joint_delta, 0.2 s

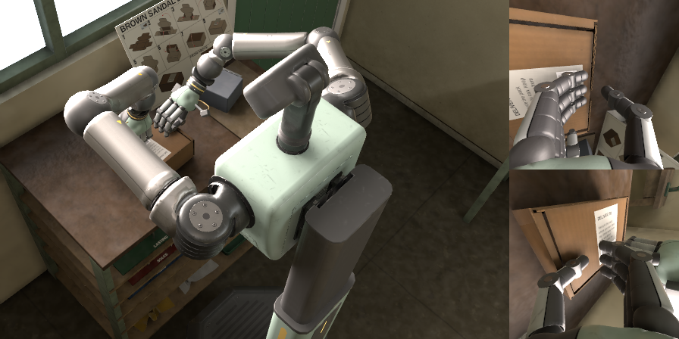R joints 63 47 -80 92 -47 19 42, 548 -77 948, 2 77 -64, 0 64 77, 16, tips 0 -17 145, 23 16 146, 0 16 147, -23 16 147. L joints 101 5 -123 85 -57 -3 -7, 605 11 942, 29 1 -96, 96 3 29, 21, tips 0 20 145, 23 -18 147, 0 -19 146, -23 -18 147. Torso joints 810. Base. Camera -338 644 2348, 35 -47 -81, -73 -68 8

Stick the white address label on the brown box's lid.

R497498497495500501498512t500488502i500500500m500500500r500500500 L494498496494504497497501t500500500i500498501m500499501r500498501 B500500500
